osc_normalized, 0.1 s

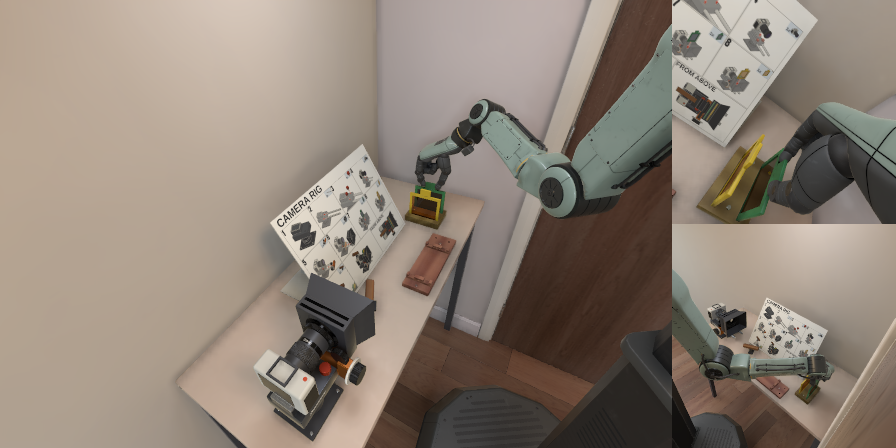R 614 149 128, 0 0 -100, 59 81 0, 14, tips 19 33 148, 20 80 150, 8 52 84, -13 49 75. Base. Camera -256 440 704, 78 3 -63, -4 -99 -10

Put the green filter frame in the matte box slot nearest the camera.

[0.000, 0.000, 0.000, 0.000, 0.000, 0.000, 1.00, 0.000, 0.000, 0.000, 0.000, 0.000, 0.000, 0.000, 0.000, -0.008, 0.000, 0.000, -0.011, 0.000, 0.000, 0.000]
